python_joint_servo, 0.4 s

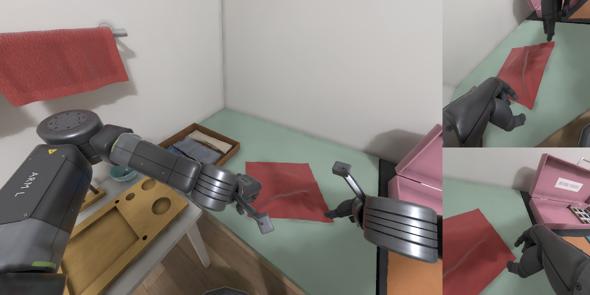R joints 101 62 -97 142 50 -100 141, 422 -249 837, 24 22 -95, 55 -83 -5, 21, tips 15 22 125, 15 73 126, 7 43 75, -10 40 66, -21 39 59. L joints 108 30 -101 131 54 -68 78, 398 -2 834, -1 -1 -100, -84 55 0, 22, tips 15 -21 124, 15 -72 125, 7 -43 74, -10 -40 66, -21 -39 60. Torso joints 174. Base. Head 12 32. Camera 170 17 1262, 73 17 -66, 20 -98 -4
right.servo_j([1.768, 1.089, -1.691, 2.475, 0.870, -1.741, 2.455])
right.gripper.move(0.021)
right.move_thumb(0.015, 0.022, 0.125)
right.move_index(0.015, 0.073, 0.126)
right.move_middle(0.007, 0.043, 0.075)
right.move_ring(-0.010, 0.040, 0.066)
right.move_little(-0.021, 0.039, 0.059)
left.servo_j([1.879, 0.516, -1.757, 2.280, 0.944, -1.188, 1.358])
left.gripper.move(0.022)
left.move_thumb(0.015, -0.021, 0.124)
left.move_index(0.015, -0.072, 0.125)
left.move_middle(0.007, -0.043, 0.074)
left.move_ring(-0.010, -0.040, 0.066)
left.move_little(-0.021, -0.039, 0.060)
torso.move(0.174)
base.move(0.000, 0.000, 0.000)
head.move(0.202, 0.550)

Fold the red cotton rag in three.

right.servo_j([1.822, 1.165, -1.658, 2.421, 0.911, -1.564, 2.097])
right.move_index(0.015, 0.073, 0.125)
right.move_middle(0.006, 0.044, 0.074)
right.move_ring(-0.010, 0.040, 0.067)
left.servo_j([1.918, 0.486, -1.724, 2.226, 0.999, -1.250, 1.464])
left.gripper.move(0.021)
left.move_index(0.015, -0.073, 0.125)
left.move_middle(0.007, -0.044, 0.073)
left.move_little(-0.021, -0.039, 0.059)
